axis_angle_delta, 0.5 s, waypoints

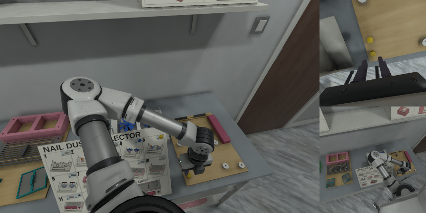R 454 -193 76, -1 1 -100, 0 -100 -1, 32. Base. Camera 250 -17 673, 70 -15 -70, -21 -98 0

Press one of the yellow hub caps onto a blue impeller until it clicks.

position: 0.3 -0.2 -5.1
base: 0.0 0.0 0.0
